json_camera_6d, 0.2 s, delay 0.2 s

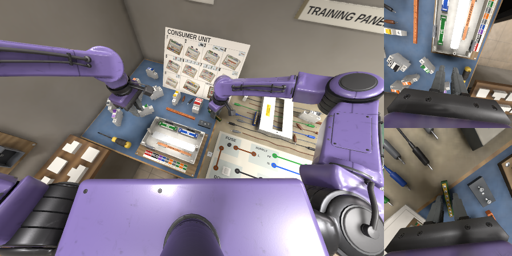R 126 -74 701, 0 44 90, -74 60 -30, 25. L -217 -69 512, 0 44 90, -36 84 -41, 19. Base. Head 0 64. Camera 615, 0 -44 -90
{"right": {"position": [0.126, -0.074, 0.701], "rotation": [0.669, 0.668, -0.325, -0.743, 0.600, -0.297], "gripper": 0.025}, "left": {"position": [-0.217, -0.069, 0.512], "rotation": [0.935, 0.319, -0.157, -0.355, 0.839, -0.413], "gripper": 0.019}, "base": [0.000, 0.000, 0.000], "head": [-0.005, 1.115]}

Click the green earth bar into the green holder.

{"right": {"position": [0.126, -0.074, 0.702], "rotation": [0.669, 0.668, -0.325, -0.743, 0.600, -0.297], "gripper": 0.000}, "left": {"position": [-0.217, -0.069, 0.512], "rotation": [0.935, 0.319, -0.157, -0.355, 0.839, -0.413], "gripper": 0.019}, "base": [0.000, 0.000, 0.000], "head": [-0.005, 1.114]}
